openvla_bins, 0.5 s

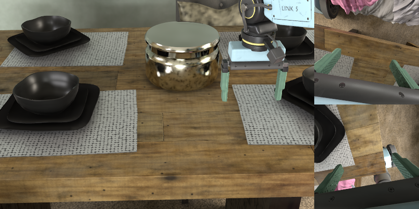R 836 -175 1180, 1 86 51, 100 -2 1, 110. L 212 -23 968, 1 86 51, -100 2 -1, 110. Camera 717, -2 -86 -51

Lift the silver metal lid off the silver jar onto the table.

129 155 144 128 128 128 255 128 155 144 128 128 128 255
